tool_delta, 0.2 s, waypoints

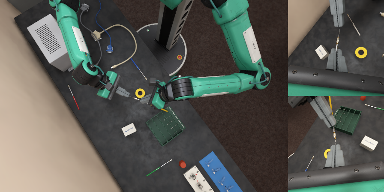R -85 725 123, 65 71 -26, -37 0 -93, 0. L -4 728 95, -68 73 -10, 33 43 84, 2. Camera 951, 0 99 16, 100 0 0

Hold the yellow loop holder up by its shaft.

R503500502500500500505 L500500500500500500498
